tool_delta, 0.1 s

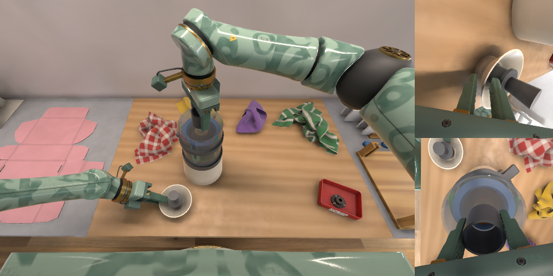R -18 369 327, -1 100 0, -44 0 90, 48. L -154 619 185, 70 72 1, 72 -70 0, 20. Base. Head 0 54. Camera 662, 0 81 58, 100 0 0

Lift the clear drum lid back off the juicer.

R500500500500500497490 L500500500 B500500500
